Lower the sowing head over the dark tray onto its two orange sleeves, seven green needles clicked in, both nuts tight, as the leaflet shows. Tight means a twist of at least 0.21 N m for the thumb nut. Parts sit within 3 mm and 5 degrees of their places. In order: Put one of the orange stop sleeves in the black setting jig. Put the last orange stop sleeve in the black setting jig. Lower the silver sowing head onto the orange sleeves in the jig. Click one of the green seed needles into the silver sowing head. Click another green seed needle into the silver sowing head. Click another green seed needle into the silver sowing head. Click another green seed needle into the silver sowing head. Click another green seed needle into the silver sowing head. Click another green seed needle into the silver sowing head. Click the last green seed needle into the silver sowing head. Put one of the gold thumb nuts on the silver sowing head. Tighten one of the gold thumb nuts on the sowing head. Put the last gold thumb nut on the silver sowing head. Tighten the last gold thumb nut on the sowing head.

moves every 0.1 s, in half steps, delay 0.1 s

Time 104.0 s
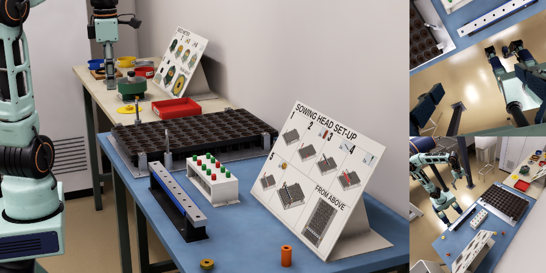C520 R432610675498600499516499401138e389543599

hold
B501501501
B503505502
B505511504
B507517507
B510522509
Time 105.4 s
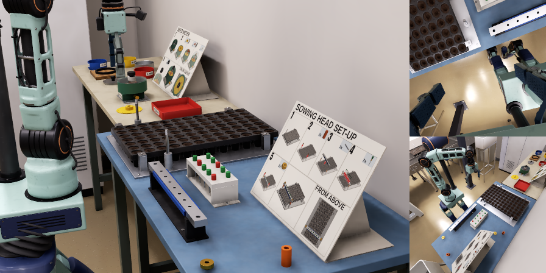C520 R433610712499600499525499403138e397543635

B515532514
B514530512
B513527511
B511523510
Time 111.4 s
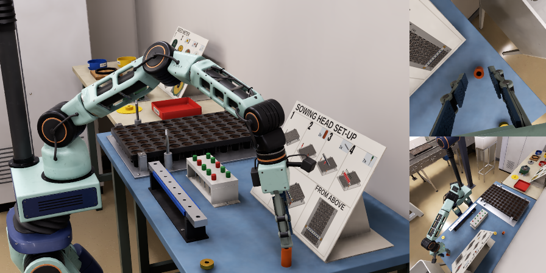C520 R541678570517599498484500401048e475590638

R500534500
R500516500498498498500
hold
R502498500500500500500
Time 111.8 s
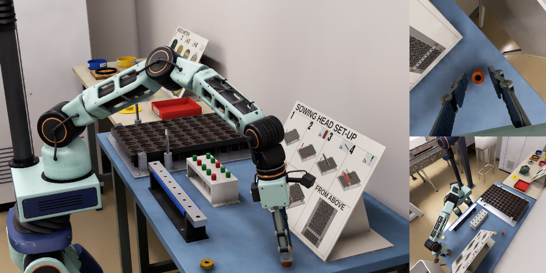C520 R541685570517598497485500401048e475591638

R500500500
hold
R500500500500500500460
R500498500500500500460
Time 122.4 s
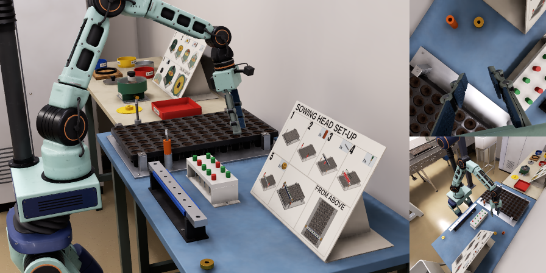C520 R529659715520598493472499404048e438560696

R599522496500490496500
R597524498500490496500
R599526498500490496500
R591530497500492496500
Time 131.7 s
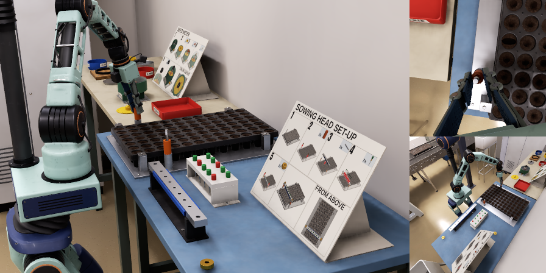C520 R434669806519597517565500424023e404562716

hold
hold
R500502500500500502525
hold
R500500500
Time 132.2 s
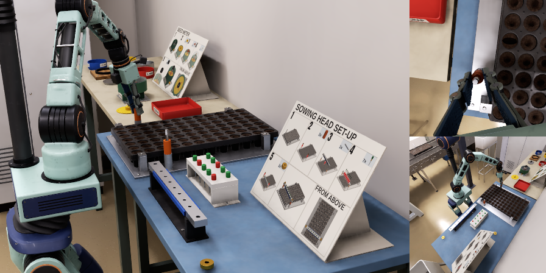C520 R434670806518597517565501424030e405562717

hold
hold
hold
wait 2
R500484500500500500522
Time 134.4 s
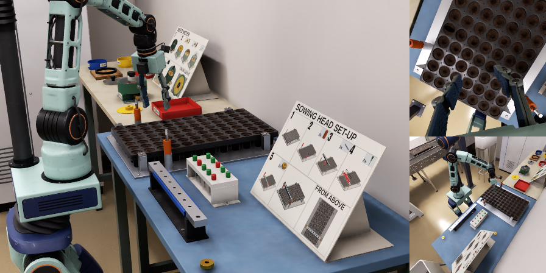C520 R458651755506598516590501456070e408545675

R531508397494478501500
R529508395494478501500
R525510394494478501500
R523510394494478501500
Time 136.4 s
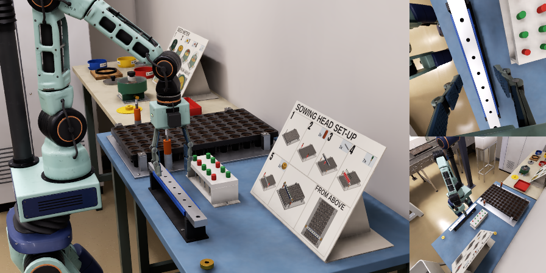C520 R474662645499600502595500532070e402543656

R502504496
hold
hold
R500512502498500500500
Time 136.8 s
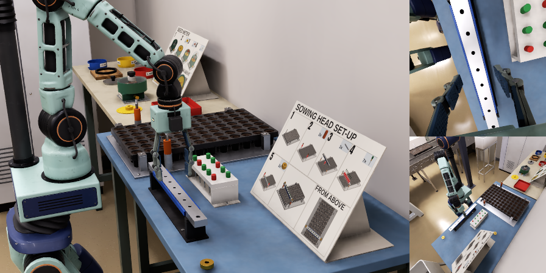C520 R475664644499600501594501534070e404543658

R500526502498502498500
R502542500
R502552500498500500500
R502546500
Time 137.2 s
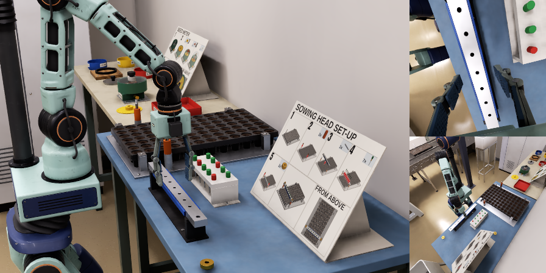C520 R474669644500600500594500533070e408544660

R502532500
R500514500
R500504500
hold
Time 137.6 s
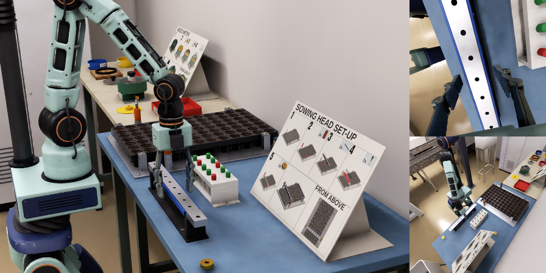C520 R475677644500600499594501534070e415545664

hold
R500500500500500500460
R500500500500500500460
R500500500500500500460
R500500500500500500460
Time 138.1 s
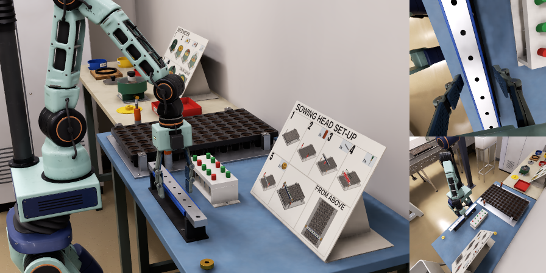C520 R475677644500600499594501534055e415545664

R500500500500500500460
R500500500500500500490
R500500500500500500490
R500500500500500500490
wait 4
R500484500
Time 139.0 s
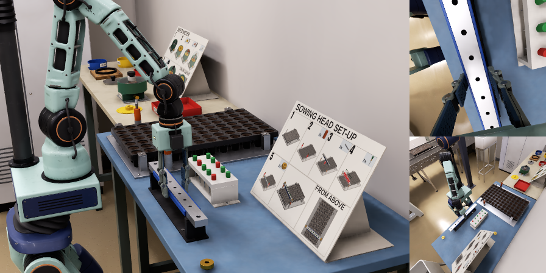C520 R475677644500600499594501534043e415545664

R500466500
R500438504
R498414514
R498404534
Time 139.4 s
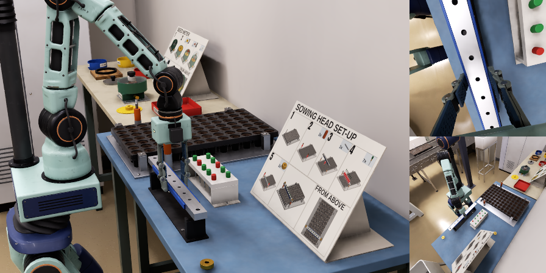C520 R474670644499600499594501534043e408544660

R495412556
R497432578
R497450594
R495466606502500500500
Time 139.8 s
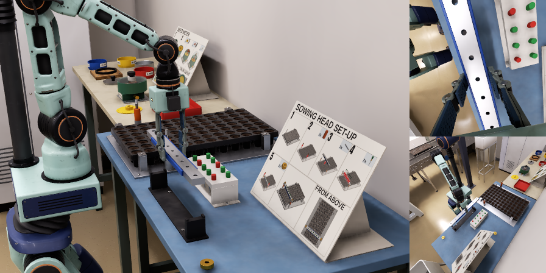C520 R474652655500600498594501533043e394544652

R493476610
R491486608
R493492610
R490494612
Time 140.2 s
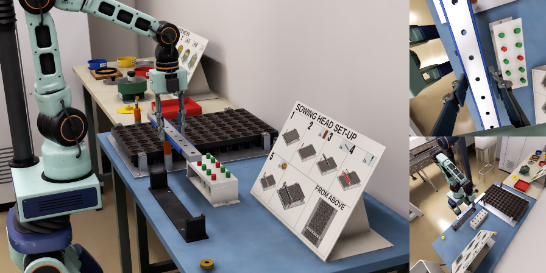C520 R472647681500600498594501533043e396544655

R487494609
R483492607
R479494608
R477494606
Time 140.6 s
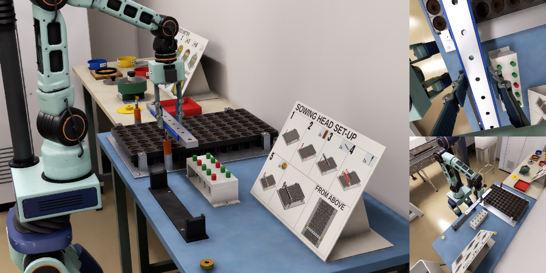C520 R469646705500600498594501533043e402543662

R473494604
R469494603
R465494605
R463494602
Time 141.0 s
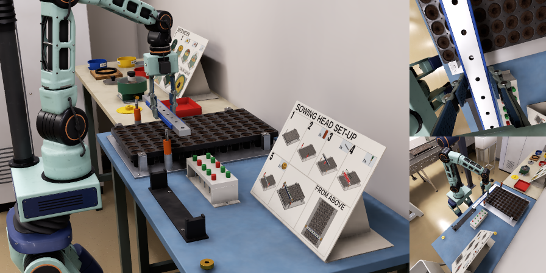C520 R463646728500600498594501533043e407544671

R461496602
R459500602
R462504594
R468510583e507514555
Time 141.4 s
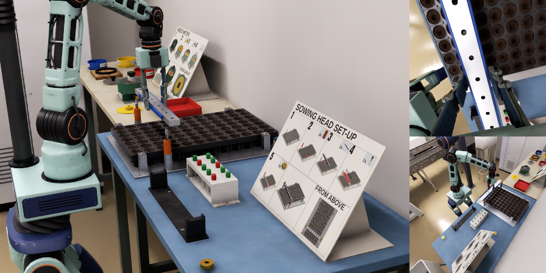C520 R454647751500600498594501533043e411547683

R476518562
R486524535
R497524510
R502514498
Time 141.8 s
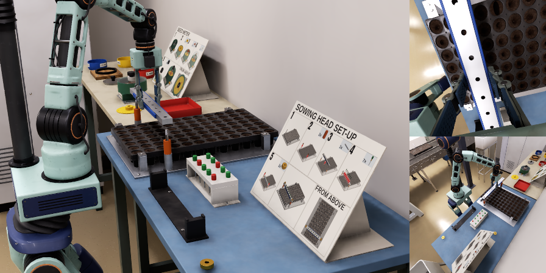C520 R450652762500600498594501533043e412549690

R502502498
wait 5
R500496498
hold
hold
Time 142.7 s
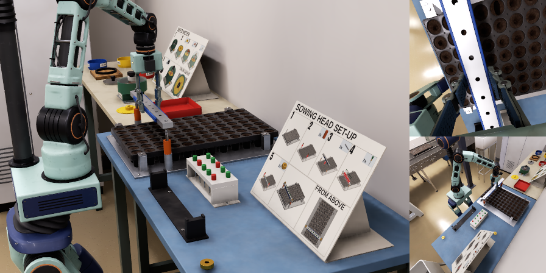C520 R450653762500600499594501533043e412549690

hold
R500500500
R500506500
R500510500
R498510500
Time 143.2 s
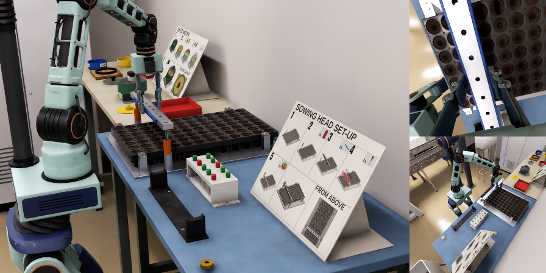C520 R450655762500600499594501533043e412549691

R498508500
R500506500
R500502500
R500498500
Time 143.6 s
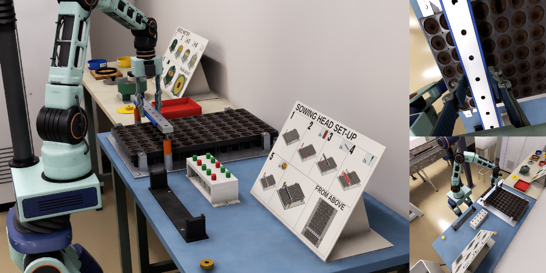C520 R450657762500600499594501533043e413549692

hold
hold
R502498500496498503500
R504500502491498505500
R504502502493500505500
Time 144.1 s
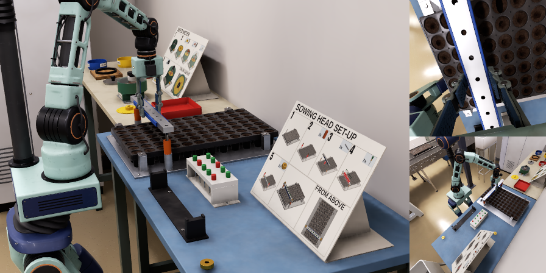C520 R450658762498600496594503534043e414550693

R502502500
R502506500
R502510500
R502514500
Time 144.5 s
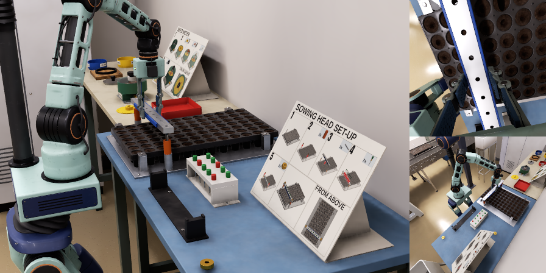C520 R450660762496600494594506534043e415552696

R502514498
R502514498502498498500
R500512500505498495500
R500510500507498495500
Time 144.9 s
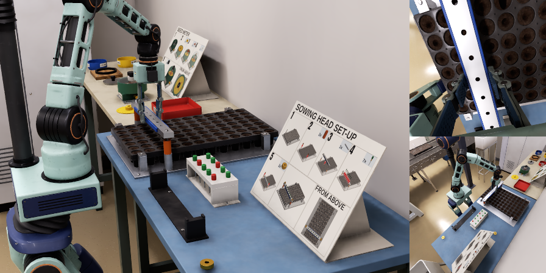C520 R450664762498600496594503534043e415552696

R500508498
R500504498502500500500
hold
hold
R500496500
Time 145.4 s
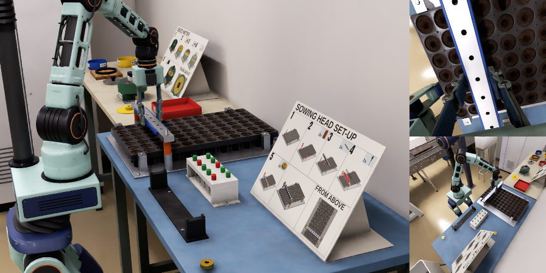C520 R450665762499600498594502534043e415551695

hold
hold
hold
R500500500500500500517
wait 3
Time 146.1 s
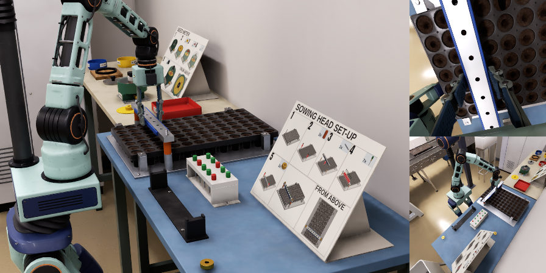C520 R450665762499600498594501534051e415551695

hold
hold
R500498500
R500492500
R498482498
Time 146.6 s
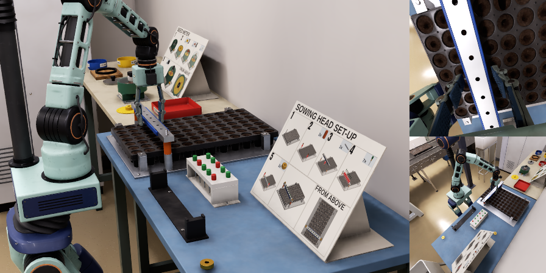C520 R450665762499600498594502534060e415551695

R498468498
R500462500
R500470500
R500484500
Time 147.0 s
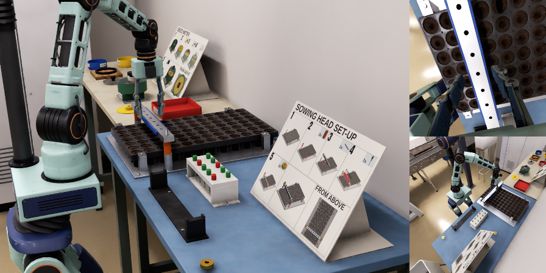C520 R450657762499600498594502534060e413550692

R500492500
hold
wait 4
R500502502
hold
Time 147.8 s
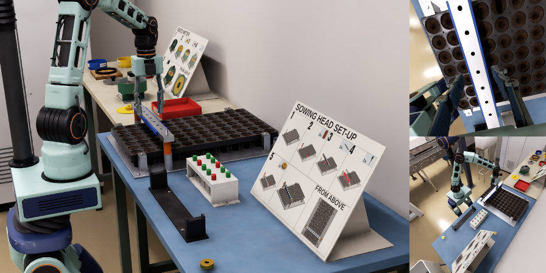C520 R450656762499600498594502534060e413550692

hold
hold
R507488493500500498467
R516478484
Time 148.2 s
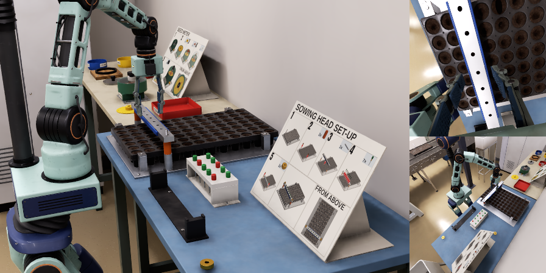C520 R451656762499600498594501534060e413549691

R537478464
R555484446
R569488432
R571494426
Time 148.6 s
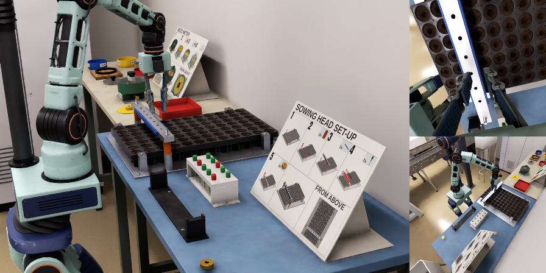C520 R461652751500600499594501534027e414548685

R570498420
R564498417
R557500410500500500500
R550500405
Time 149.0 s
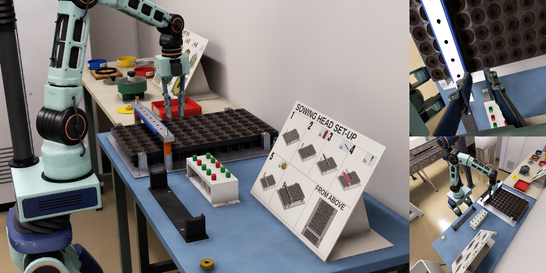C520 R476651732499600499594501534027e415546679

R540502402
R536502400
R532510399
R528520403
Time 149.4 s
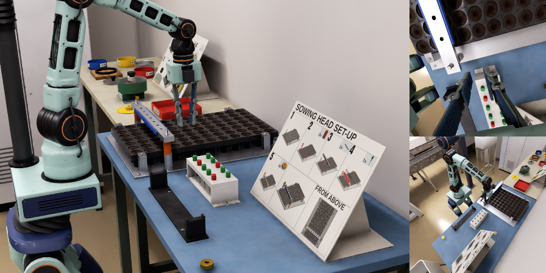C520 R484652710499600500594501534027e414545672

R524536418
R520548438
R513548463
R504536486500500498500
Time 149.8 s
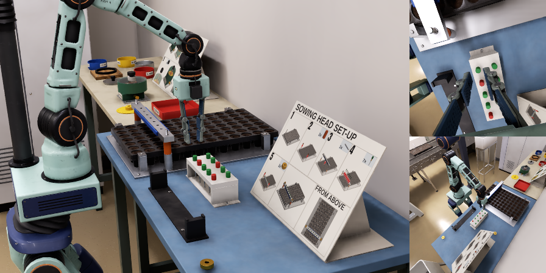C520 R488660697499600500594501534027e416545672

R500518496
hold
hold
R500500502
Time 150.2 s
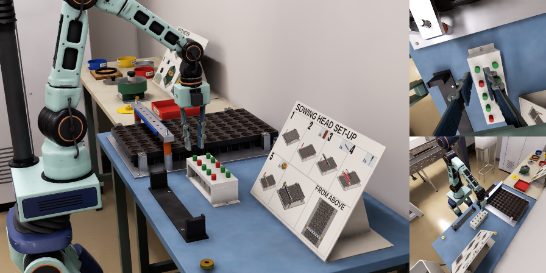C520 R488664696500600500594500534027e418546672

hold
hold
R500508500
R500518500500500502500
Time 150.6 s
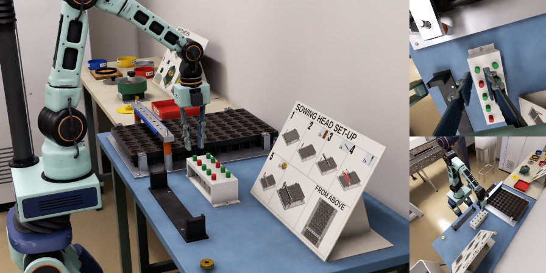C520 R488664696500600500594500534027e418546672

R500528502
R500536502
R500532500
R500520500
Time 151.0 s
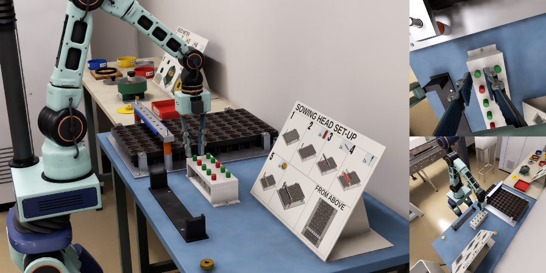C520 R488671696499600500594501534027e421547675

R500510500
hold
R500500500
hold
R500500500500500500473
hold
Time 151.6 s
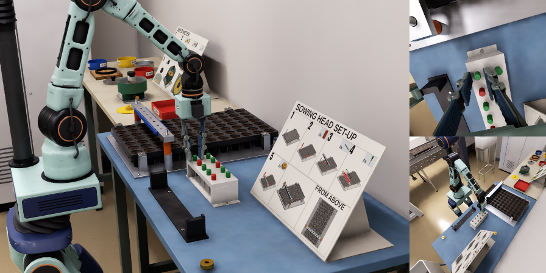C520 R488673696499600500594501534027e423547676

hold
hold
hold
hold
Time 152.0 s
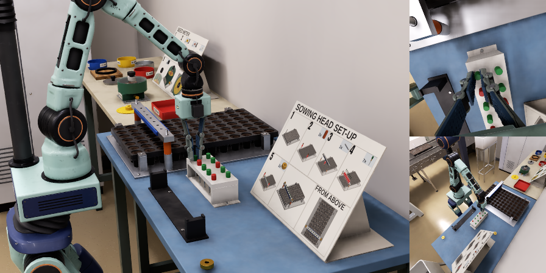C520 R488673696499600500594501534013e423547676

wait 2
R500486500
R500470500
R498450500
R498438500
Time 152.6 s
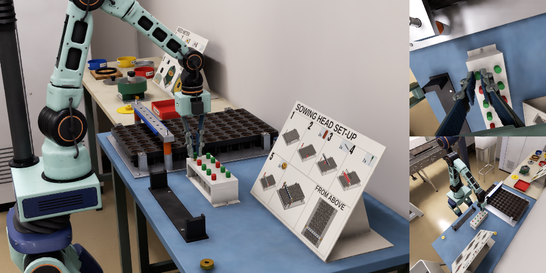C520 R488668696499600500594501534013e419546673

R498432504
R497434512
R490442535
R481456560
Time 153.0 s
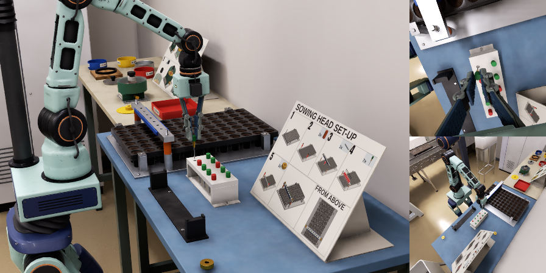C520 R487653698499600500594501534013e413545670

R474464581
R471470591
R468476595
R468480595
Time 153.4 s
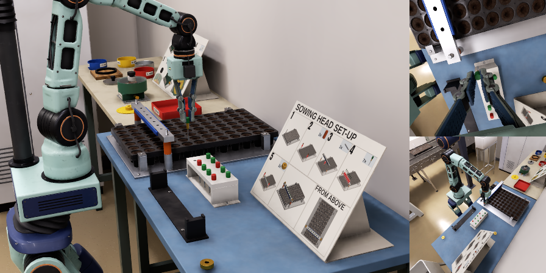C520 R482646716499600499594501534013e413545673

R468482599
R466484597
R464484594e503508539
R460484594
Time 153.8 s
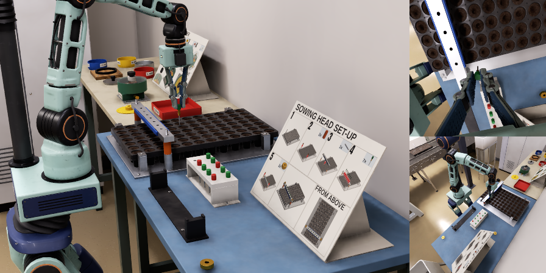C520 R474642738499600499594501534013e414546680

R457484591
R453482591
R449482589
R445482584
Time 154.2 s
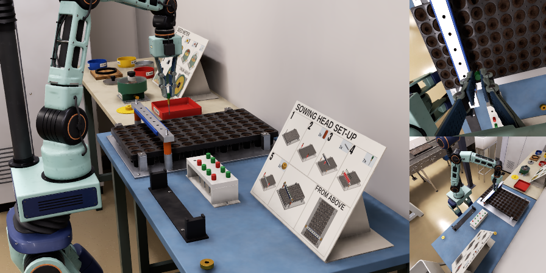C520 R466638756499600499594501534013e415548687

R442482582
R440482581
R438486581
R438490579
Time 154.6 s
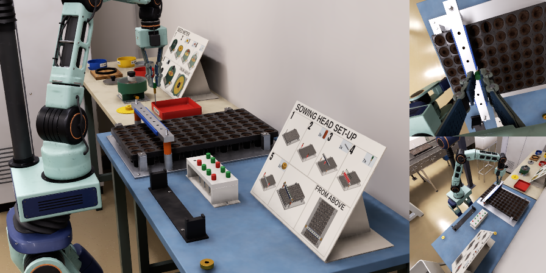C520 R453634774499600499594501534013e415552696

R445496574
R454506561
R471516537
R488522517
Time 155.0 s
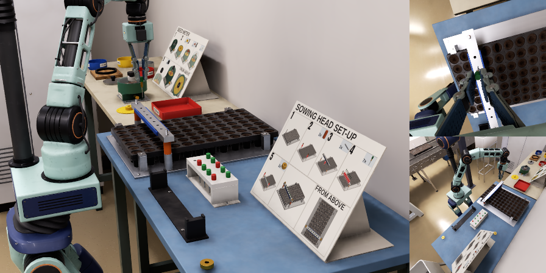C520 R440634791499600499594501534013e414558708

R498514504
hold
hold
R502514500
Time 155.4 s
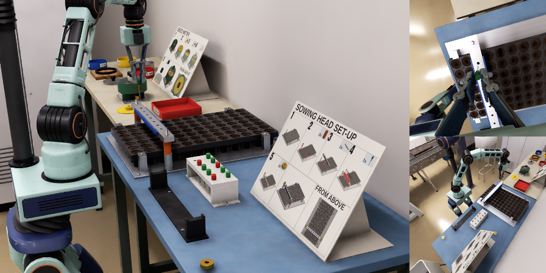C520 R439637792499600499594501534013e414558708

R502530500
R502548500
R502558500e497506510
R502560500
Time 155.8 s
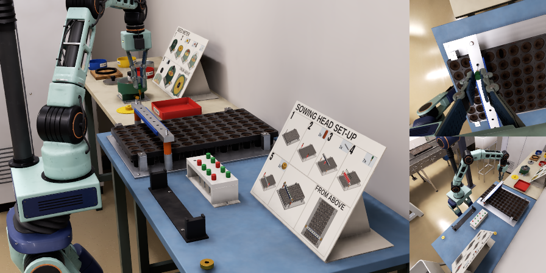C520 R440645792499600499594501534013e414559710

R498554500
R500544500
R500530500
R500524500
